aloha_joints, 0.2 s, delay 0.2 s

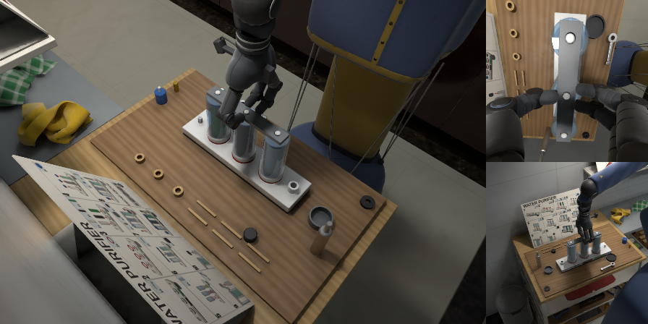R joints 133 24 -124 122 -58 25 9, 625 -66 183, 0 0 -100, -100 8 0, 25, tips 0 -25 158, 15 23 160, -15 23 160. Torso joints 575. Camera 1069 230 760, -48 -32 -82, -60 80 4
[2.324, 0.410, -2.169, 2.128, -1.004, 0.441, 0.150, 0.16, 0.000, -0.025, 0.158, 0.015, 0.023, 0.160, -0.015, 0.023, 0.160, 0.575]

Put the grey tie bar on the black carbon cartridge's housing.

[2.324, 0.411, -2.169, 2.128, -1.006, 0.442, 0.149, 0.21, 0.000, -0.029, 0.158, 0.015, 0.027, 0.160, -0.015, 0.027, 0.160, 0.574]
